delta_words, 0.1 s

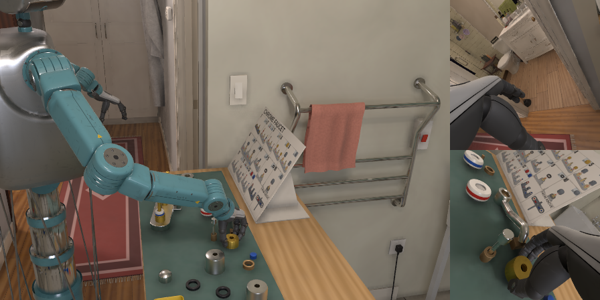R 34 748 1083, 0 100 0, 65 0 76, 37, tips 16 20 124, 24 72 125, 6 73 125. L -467 617 1753, 0 100 0, -71 0 -71, 96, tips 15 12 123, 21 -106 124, 4 -106 125. Base. Camera 780, 1 39 92, 100 -2 0

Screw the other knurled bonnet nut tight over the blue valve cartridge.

R left 4 up 36 away 2 ccw 2 close 15t501515497i499491499m501492498 L right 0 B500500500
